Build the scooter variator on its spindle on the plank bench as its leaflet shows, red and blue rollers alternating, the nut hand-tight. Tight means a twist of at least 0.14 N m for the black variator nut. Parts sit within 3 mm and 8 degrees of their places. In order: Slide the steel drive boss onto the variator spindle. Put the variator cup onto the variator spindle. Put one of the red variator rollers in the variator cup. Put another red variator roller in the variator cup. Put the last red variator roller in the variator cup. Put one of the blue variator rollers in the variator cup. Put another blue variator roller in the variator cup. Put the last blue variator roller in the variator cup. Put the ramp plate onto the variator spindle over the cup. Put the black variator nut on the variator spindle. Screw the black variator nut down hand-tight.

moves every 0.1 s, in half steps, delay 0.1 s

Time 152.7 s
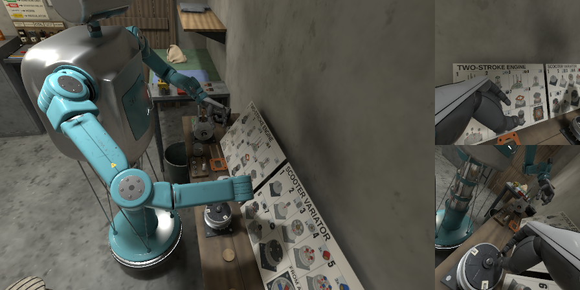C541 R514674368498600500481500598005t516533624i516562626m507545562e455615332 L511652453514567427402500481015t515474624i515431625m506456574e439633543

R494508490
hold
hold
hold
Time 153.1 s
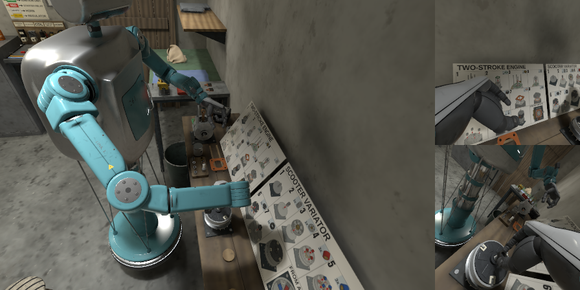C541 R513676366500600500478500597005t516533624i516562626m507545562e454615331 L511652453514567427402500481015t515474624i515431625m506456574e439633543

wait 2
R500502500
R500506500
R500510500
R500512500e505496502
R500510500e505496502
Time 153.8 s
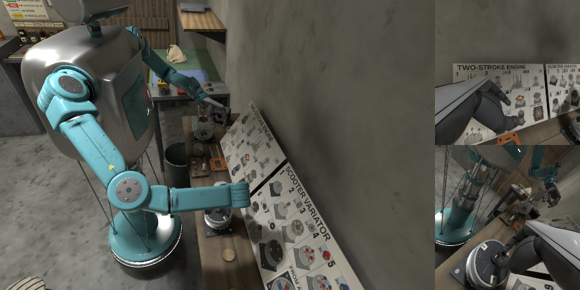C541 R513677366500600500478500597005t516533624i516562626m507545562e454615332 L511652453514567427402500481015t515474624i515431625m506456574e439633543

R502508499e503500501
R500508500
hold
R499502498
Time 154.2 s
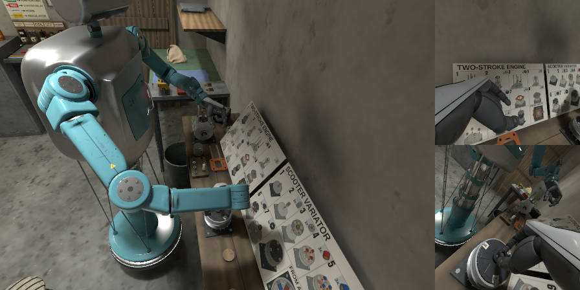C541 R513679366500600500478500597005t516533624i516562626m507545562e455615332 L511652453514567427402500481015t515474624i515431625m506456574e439634543

hold
hold
R501500497500536500500t502512496i501487495
R501502497500572500500t502513496i501486495
R499502498500588500500
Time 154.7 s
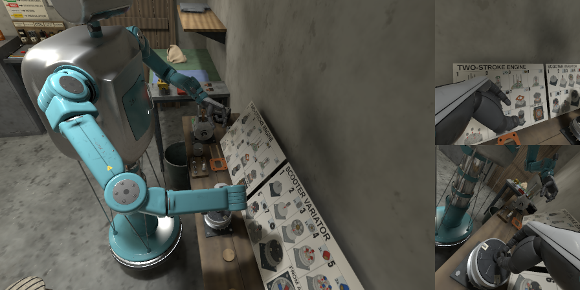C541 R513679366500600500502500600005t516534624i515562625m507545562e449617327 L511652453514567427402500481015t515474624i515431625m506456574e439633543

R499500498500590500500
R499500498500588500500t501512496
R499500498502582499500
R499500498502574499500
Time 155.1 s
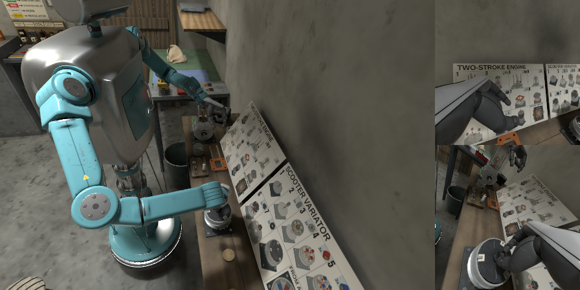C541 R513679366499600500559501581005t517534624i515562625m507545562e436616319 L511652453514567427402500481015t515474624i515431625m506456574e439633543

R499502498502570499500
R499502498500570500500
R497502499500570500500
R498502501500578500500
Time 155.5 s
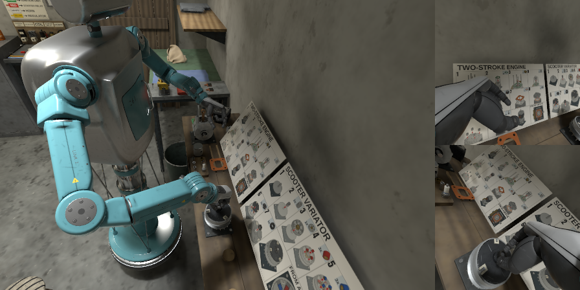C541 R512679366499600500590501543005t517534624i515562625m507545562e431618317 L511652453514567427402500481015t515474624i515431625m506456574e439633543

R500502500499584498500
R500500500499590498500
R500500500500592500500
R500502500500592500500
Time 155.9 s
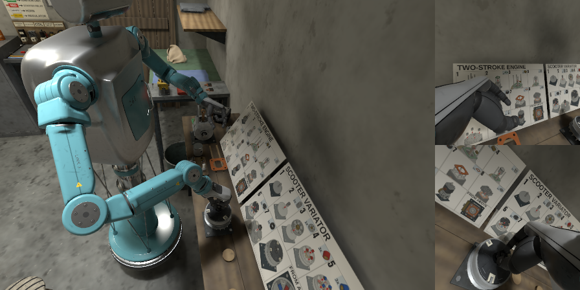C541 R512679366500600501596500473005t516533624i515562625m507545562e429629326 L511652453514567427402500481015t515474624i515431625m506456574e439633543

R500502500498584501500e525546565
R500500500498554501500
hold
hold
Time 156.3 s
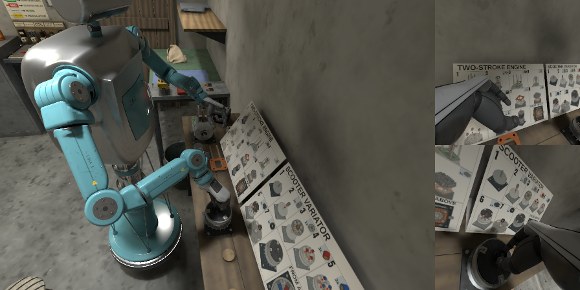C541 R512679366500600500583500444005t516533624i515561625m507545562e433635335 L511652453514567427402500481015t515474624i515431625m506456574e439633543

R499500498499500498500
Rt500513496
R500500500500500500500
Rt500507498i501493498
R502496499t501500500i500499500
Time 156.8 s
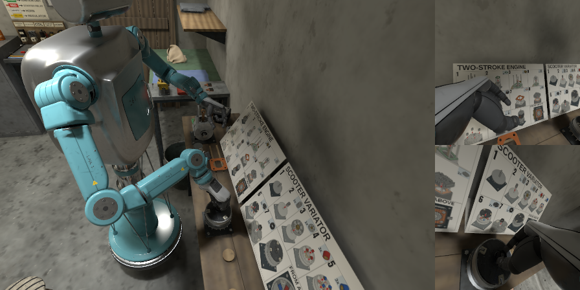C541 R512679366501600500583500444005t516533624i515561625m507545562e433635335 L511652453514567427402500481015t515474624i515431625m506456574e439633543

R503494501500478500500t500499500i500501500
R503494501500438500500t500499500i500502500
R500494500500406500500t500499500i500502500
R499496498500394500500t500498500i500503500
